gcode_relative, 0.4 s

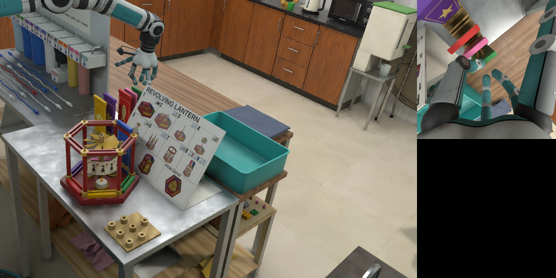R 800 10 1033, 2 22 -97, 100 -6 0, 22, tips 0 -19 147, 113 -37 129, 11 15 146, -11 15 146, -111 -36 131. Base. Camera -258 -1159 1715, 70 51 -50, 65 -75 14

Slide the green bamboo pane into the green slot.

G91 G1 X0.9 Y-0.5 Z-21.4 A0.7 B0.0 C-0.5 S22.2
